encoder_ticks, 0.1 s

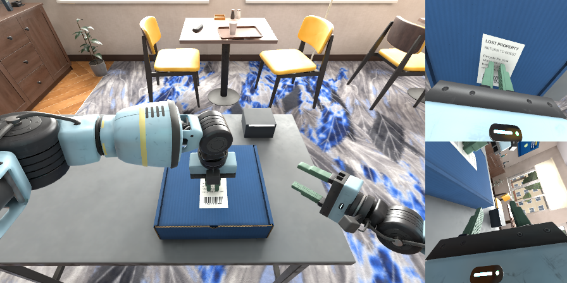R joints 76 74 -98 117 -102 -23 83, 464 -227 157, 69 71 -14, 21 -1 98, 58. L joints 100 11 -98 85 81 -80 77, 472 -1 100, 0 0 -100, 2 -100 0, 12. Torso joints 465. Base. Head 0 46. Camera 157 0 604, 70 0 -72, 0 -100 0
2909,2887,929,3383,888,1789,2995,58,3184,2169,934,3020,2975,1140,2929,12,465,0,0,2048,2047,2568

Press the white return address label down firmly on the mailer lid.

2909,2888,930,3384,888,1789,2994,58,3192,2181,935,3065,2978,1134,2961,12,465,0,0,2048,2047,2568
